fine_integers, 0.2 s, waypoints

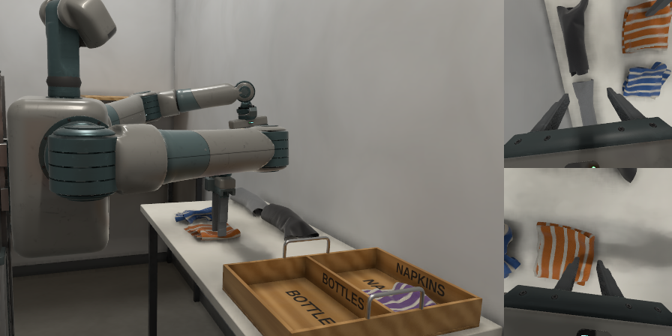R 487 267 33, 0 2 -100, -1 -100 -2, 43. L 688 490 189, 17 0 -99, -99 0 -17, 93. Base. Camera 10 -1048 445, 40 90 -16, 92 -40 4
48695,26733,3321,-31244,169,0,4288,68776,48980,18947,-21352,21295,-1739,9268,0,0,0

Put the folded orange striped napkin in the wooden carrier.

48709,27031,2536,-31237,175,-14,4288,68776,48966,18957,-21351,21295,-1741,9268,-1,13,-5
